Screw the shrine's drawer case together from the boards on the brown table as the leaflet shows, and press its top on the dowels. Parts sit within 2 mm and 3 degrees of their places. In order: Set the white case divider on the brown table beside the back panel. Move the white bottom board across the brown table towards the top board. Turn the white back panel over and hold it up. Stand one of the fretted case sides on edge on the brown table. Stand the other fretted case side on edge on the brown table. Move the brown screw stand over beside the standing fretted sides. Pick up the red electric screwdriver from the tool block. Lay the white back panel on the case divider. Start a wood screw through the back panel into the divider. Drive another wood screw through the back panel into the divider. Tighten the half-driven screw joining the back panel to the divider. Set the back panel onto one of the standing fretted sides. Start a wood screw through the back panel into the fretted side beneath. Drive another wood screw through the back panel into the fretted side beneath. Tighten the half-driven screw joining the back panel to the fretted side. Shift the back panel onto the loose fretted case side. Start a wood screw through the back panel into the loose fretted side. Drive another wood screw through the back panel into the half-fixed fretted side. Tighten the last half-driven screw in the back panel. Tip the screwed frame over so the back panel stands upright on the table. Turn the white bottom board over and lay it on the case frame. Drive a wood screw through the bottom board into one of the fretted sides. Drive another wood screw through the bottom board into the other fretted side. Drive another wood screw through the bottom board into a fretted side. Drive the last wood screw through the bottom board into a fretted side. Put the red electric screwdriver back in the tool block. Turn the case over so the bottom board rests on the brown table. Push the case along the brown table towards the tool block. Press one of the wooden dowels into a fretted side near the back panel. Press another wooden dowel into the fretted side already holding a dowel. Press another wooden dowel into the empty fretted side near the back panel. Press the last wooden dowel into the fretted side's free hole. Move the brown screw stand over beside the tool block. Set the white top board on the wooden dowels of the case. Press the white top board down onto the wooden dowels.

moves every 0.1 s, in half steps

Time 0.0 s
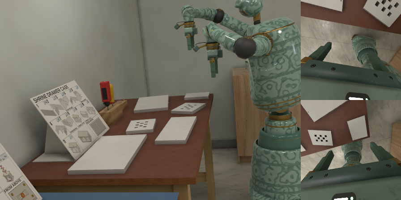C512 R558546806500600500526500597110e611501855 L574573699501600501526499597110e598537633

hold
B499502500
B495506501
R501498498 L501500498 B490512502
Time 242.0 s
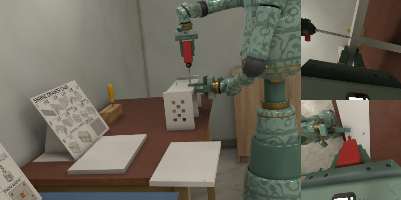C512 R543546702499600499402499519042e573489769 L540586695410502544501600499017e599553607

hold
hold
R502532504
hold
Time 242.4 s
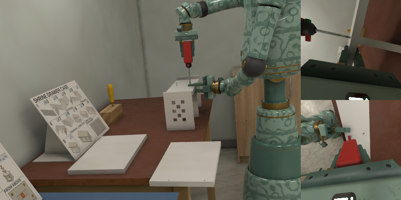C512 R543546702499600500402499519042e573489769 L540586695410501544501600499017e599553607

hold
R500532506
hold
hold
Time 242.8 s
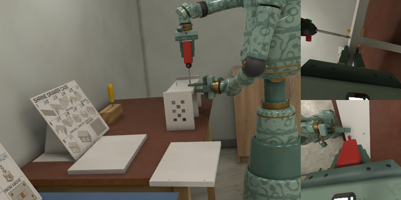C512 R543547702499600499402499518042e573490769 L540586695410502544501600499017e599553607

hold
R500532506
hold
hold
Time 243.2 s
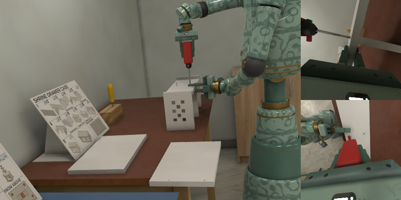C512 R543547702499600499402499518042e573490769 L540586696410501544501600499017e599553607

R502532504
hold
hold
R500532506
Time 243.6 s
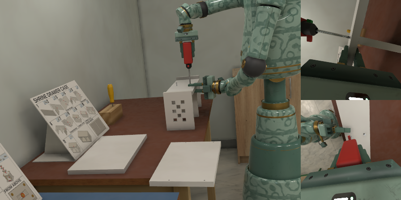C512 R543547702498600500402499518042e573490769 L540586696410501544501600499017e599553607

hold
hold
R500532506
hold
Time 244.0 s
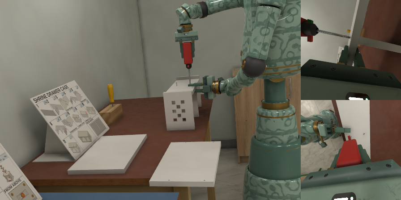C512 R543547702499600499402499518042e573490769 L540586696410501544501600499017e599553607

hold
R500532506
hold
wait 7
R500520506
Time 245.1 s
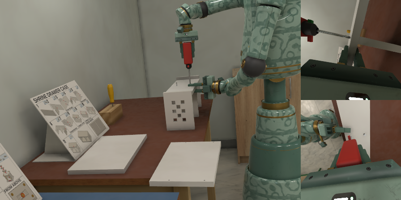C512 R543548702499600499402499518042e573490769 L540586696411501545501600499017e598553607

R500506506
R496482505
R488462505
R467460508 L500516494
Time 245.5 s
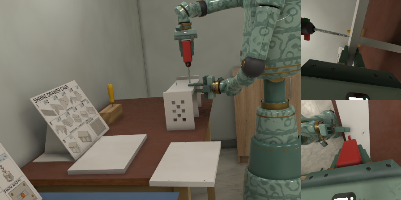C512 R542544703500600500402500520042e572487769 L540586696411501545501600499017e599553606

R447476510
R436490514
R435496515
R450500510
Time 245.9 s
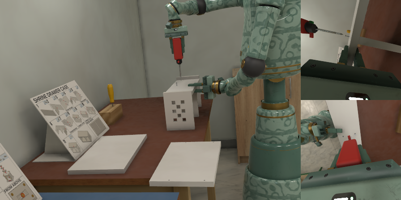C512 R530541706501600500402501520042e570485766 L540586696411501545501600499017e599553606

R469502505
R487502502
R496500502
hold
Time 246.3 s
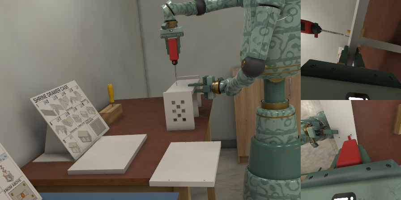C512 R526541706500600500402500520042e569486764 L540586696411502545501600499017e599553607

L500518497
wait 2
R497502497
R495504496 L501516496
R495506496
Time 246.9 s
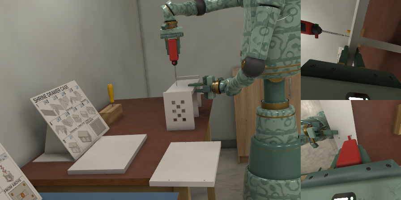C512 R526542706500600500402500520042e569486764 L540586696410501545501600499017e599553607

R498506499
R500504500
hold
hold
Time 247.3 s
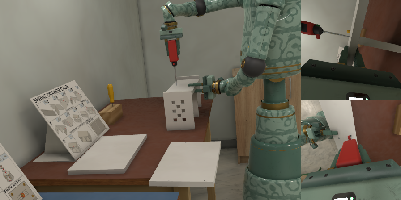C512 R526543706500600500402500520042e569487763 L540586696410501544501600499017e599553607

hold
R498500499
R498504499
R498508499
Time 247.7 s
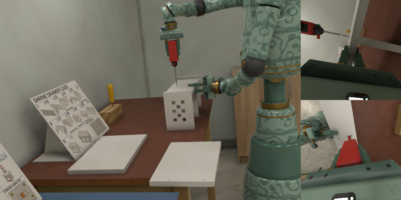C512 R526543706500600500402500520042e569487763 L540586696410501544501600499017e599553607

R500508500
R500510500
hold
R497508500
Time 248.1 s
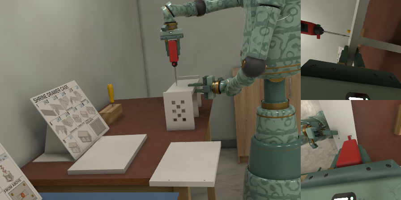C512 R526543706500600501402500520042e569487763 L540586696410501544501600499017e599553607

hold
hold
hold
R500506500
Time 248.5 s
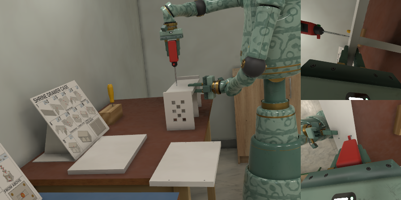C512 R526543706500600501402500520042e569487763 L540586696410501544501600499017e599553607

hold
hold
hold
R499510502
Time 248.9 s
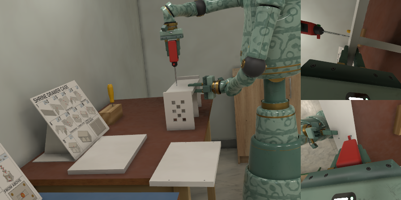C512 R526543706500600501402500520042e569487763 L540586696410501544501600499017e599553607

R499516502
R500522503
R502528504
R502530504 L500516497
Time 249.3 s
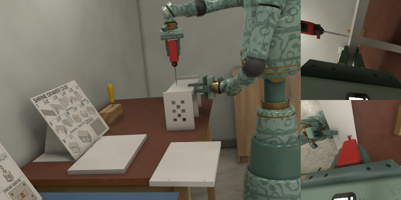C512 R526543706500600500402500520042e569488763 L540586696410501544501600499017e599553607

R500532506 L500518497
R500532506
hold
hold
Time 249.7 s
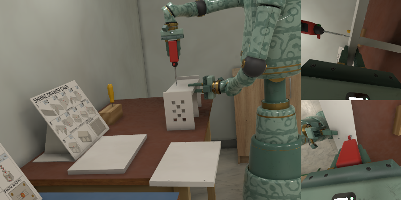C512 R526544706499600500402499519042e569488764 L540586696410501544501600499017e599553607

R499532504
R499532504
R499532504
hold
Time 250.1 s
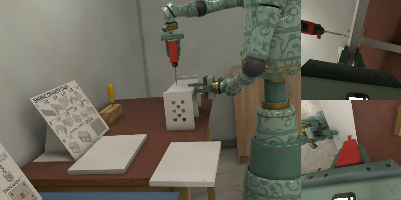C512 R526544706499600500402499519042e569488764 L540586696410501544501600499017e599553607

R499532504
hold
hold
hold
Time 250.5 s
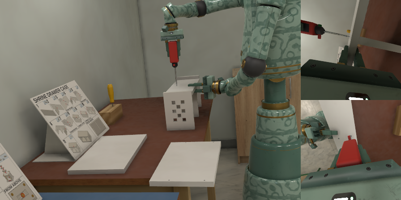C512 R526544706499600500402499519042e569488764 L540586696410501544501600499017e599553607

hold
R499530504
R500532503
hold
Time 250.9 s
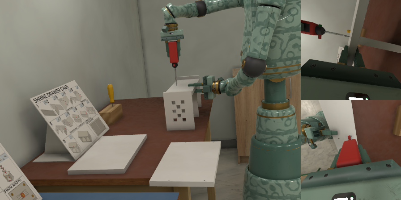C512 R526545706499600500402499519042e569489764 L540586696410501544501600499017e599553607

R500532503
R499532504
R499532504
R499534504
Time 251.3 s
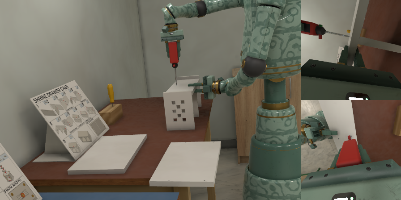C512 R526545706499600500402499519042e569489764 L540586696410501544501600499017e599553607

hold
hold
hold
hold
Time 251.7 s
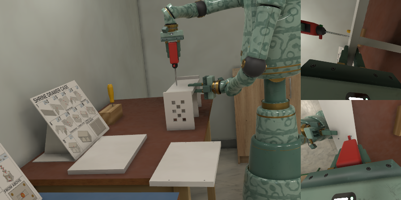C512 R526545706499600500402499519042e569489764 L540586696410501544501600499017e599553607

R500532503
R500534503
hold
hold
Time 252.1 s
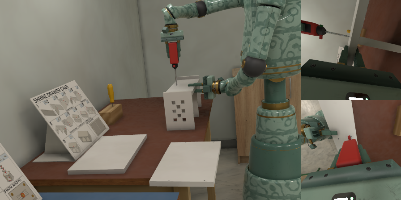C512 R526546706499600500402499519042e569489763 L540586696410501544501600499017e599553607

hold
R499532504
R499534504
hold
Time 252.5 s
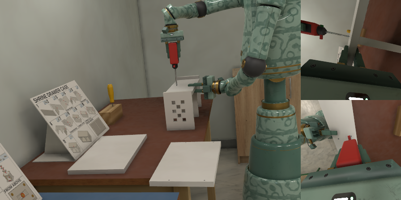C512 R526546706499600500402499519042e569489763 L540586695410501544501600499017e599553607

hold
hold
R499534504
hold
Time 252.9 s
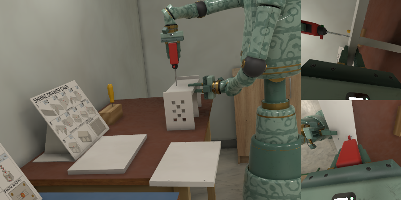C512 R526546706499600500402499518042e569490763 L540586695410501544501600499017e599553607

hold
hold
R500534503
hold
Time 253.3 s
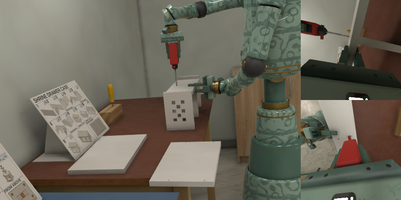C512 R526547706499600500402499518042e569490763 L540586695410501544501600499017e599553607

hold
hold
R499534504
hold
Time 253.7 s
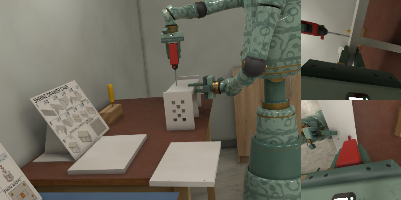C512 R526547706499600500402499518042e569490763 L540586695410501544501600499017e599553607

hold
hold
hold
R499534504
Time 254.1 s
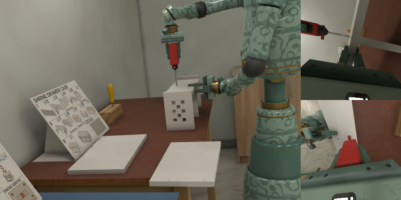C512 R526547706499600500402499518042e569490763 L540586695410501544501600499017e599553607

hold
hold
hold
hold
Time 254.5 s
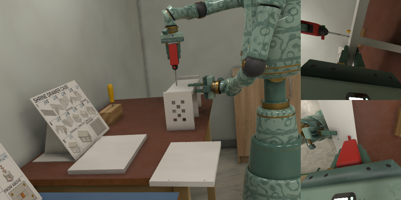C512 R526547706499600500402499518042e569490763 L540586695410501544501600499017e599553607

R499532504
R499534504
hold
hold
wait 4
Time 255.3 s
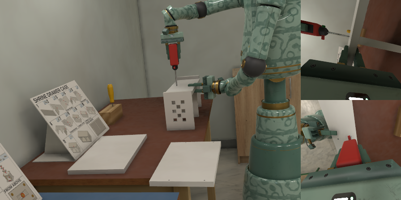C512 R526547706499600500402499518042e569490763 L540586695410501544501600499017e599553607

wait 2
R499526504
R499520504
R499512504
R500506503
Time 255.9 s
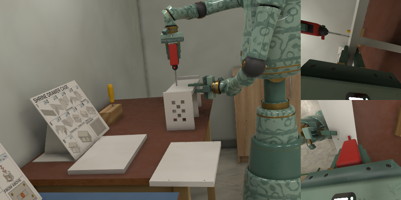C512 R526547706500600500402500519042e570490764 L540586696410501544501600499017e599553607

hold
R499506502 L500516497
R499506502
hold
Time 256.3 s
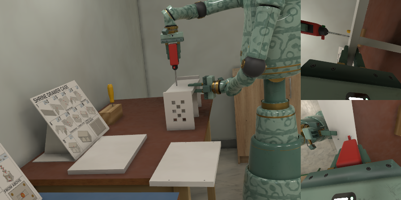C512 R526547706500600500402500520042e570490764 L540586696410502545501600499017e599553607

hold
R499510502
R499516502
R499522502
R500526503
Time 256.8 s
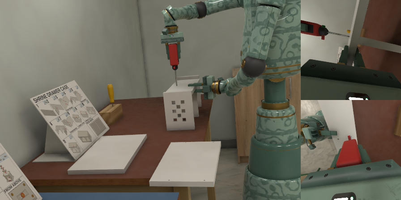C512 R526547706500600500402500519042e569490763 L540586695410502545501600499017e598553607

R500530503
L501518498
R499532504
hold
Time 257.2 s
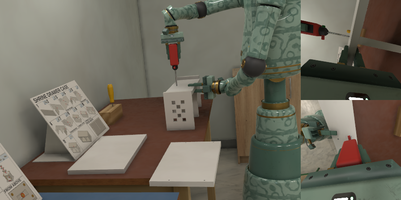C512 R526547706499600500402499518042e569490763 L540586695410501545501600499017e598553607

hold
hold
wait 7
R500520503
R499504504
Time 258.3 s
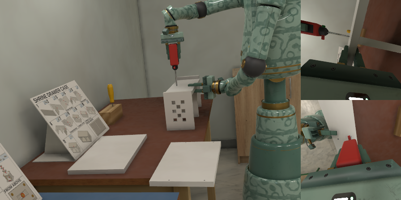C512 R526547706499600500402499518042e570490764 L540586696410501544501600499017e599553607

R499470507
R501436517
R509422539 L501518496
R517434564 L500516497
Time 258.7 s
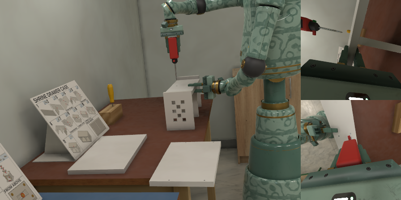C512 R527538710500600500402500521042e571484768 L540586695410501544501600499017e599553607

R523460590 L501514498
R529482608
R531494618 L500516497
R532496619 L501516496
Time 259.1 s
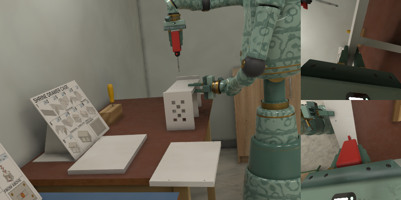C512 R532533731499600500402499521042e583481783 L540586696410502544501600498017e599553607

R534498621
R534498621
R533498622
R531500618
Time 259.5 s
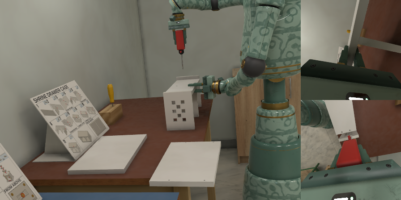C512 R539533756499600500402499520042e600482796 L540586696410502544501600499017e599553607

R530514607
R526536593
R519566571501498498500
R514592551
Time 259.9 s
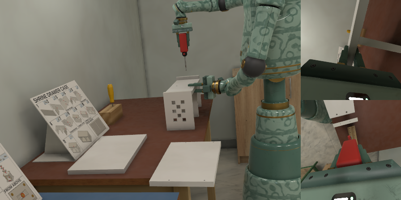C512 R545541776500600500402500520042e612485802 L540586696410502544501600498017e599553607

R512608539
R510610532
R508602525
R506588518
